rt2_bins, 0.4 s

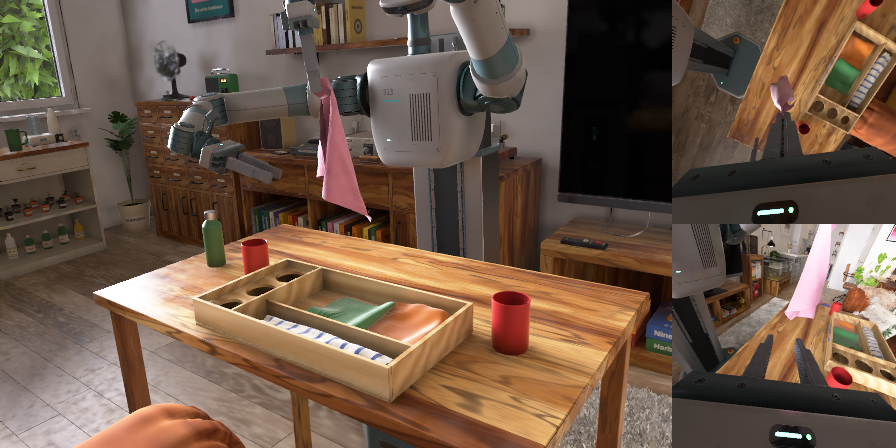R 501 -192 200, -30 89 -35, 95 32 0, 40. L 508 -22 407, -6 8 -99, 82 58 0, 2. Base. Camera 1425 802 460, -73 -63 -28, -64 77 -6

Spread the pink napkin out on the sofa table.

0 128 118 129 106 119 124 176 162 129 125 117 121 128 255 128 128 128
